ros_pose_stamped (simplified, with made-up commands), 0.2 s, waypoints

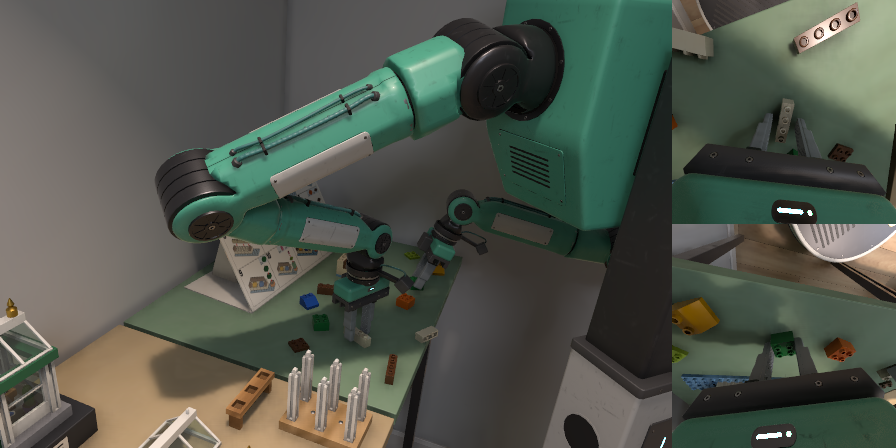R 410 59 23, 13 34 -93, -93 38 0, 31. L 254 291 22, 0 0 -100, -33 94 0, 34. Base. Camera -521 694 608, 85 -37 -38, -37 -93 7
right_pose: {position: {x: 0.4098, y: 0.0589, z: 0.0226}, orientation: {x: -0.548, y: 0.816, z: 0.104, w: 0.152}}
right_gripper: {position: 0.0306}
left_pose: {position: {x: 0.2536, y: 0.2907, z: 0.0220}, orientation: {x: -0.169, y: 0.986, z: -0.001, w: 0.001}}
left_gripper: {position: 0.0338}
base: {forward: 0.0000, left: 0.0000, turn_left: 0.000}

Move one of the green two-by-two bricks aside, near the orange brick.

right_pose: {position: {x: 0.4101, y: 0.0587, z: 0.0229}, orientation: {x: -0.548, y: 0.816, z: 0.104, w: 0.153}}
right_gripper: {position: 0.0206}
left_pose: {position: {x: 0.2536, y: 0.2914, z: 0.0198}, orientation: {x: -0.169, y: 0.986, z: -0.001, w: 0.001}}
